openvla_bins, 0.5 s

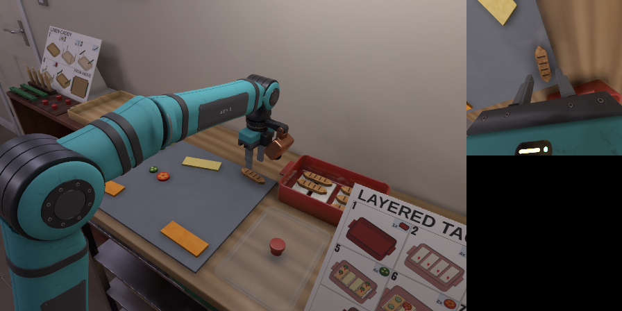R 66 17 935, -3 82 57, 68 -40 61, 44. Camera 620, 3 -82 -57

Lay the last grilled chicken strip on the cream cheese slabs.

127 131 130 128 128 128 103
